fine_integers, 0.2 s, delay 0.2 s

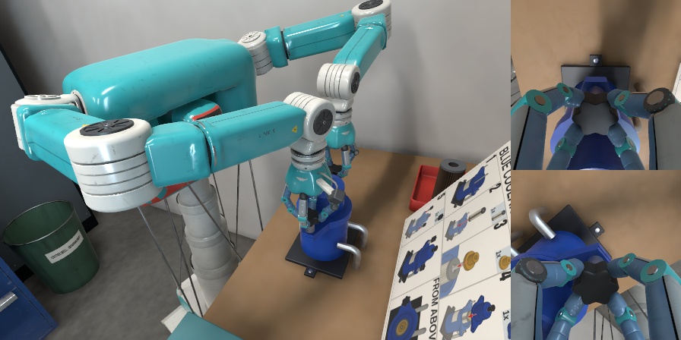R 426 20 179, -1 0 -100, -91 -40 1, 32, tips 0 -23 122, 23 0 122, 0 22 122, -22 0 122. L 377 189 179, 0 0 -100, 46 89 0, 32, tips 0 22 122, 23 0 123, 0 -23 122, -22 0 122. Base. Camera 713 -342 596, -64 54 -54, 69 71 -12
42585,2005,17921,26303,-17146,-112,3191,0,-2335,12180,2261,0,12210,0,2196,12194,-2248,0,12199,37651,18879,17943,-7500,-30489,-20,3220,0,2248,12191,2282,0,12259,0,-2312,12235,-2198,0,12180,0,0,0

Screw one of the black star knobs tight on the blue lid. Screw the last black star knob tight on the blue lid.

42582,1965,18130,25911,-17756,5,3768,0,-2541,12184,2515,0,12209,0,2448,12193,-2447,0,12197,37651,18910,18036,-7864,-30394,-60,4357,0,2918,12256,3045,0,12288,0,-3005,12258,-2942,0,12257,-5,0,1
